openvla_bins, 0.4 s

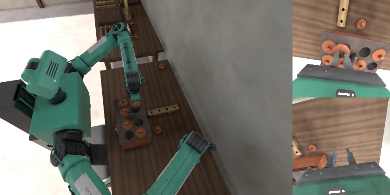R 192 294 755, 0 56 83, 23 81 -55, 32. L -69 24 944, 0 56 83, 23 81 -55, 15. Base. Camera 1788, 0 -56 -83

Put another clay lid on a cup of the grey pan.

128 128 128 128 128 128 75 129 145 133 128 128 128 15 128 128 128
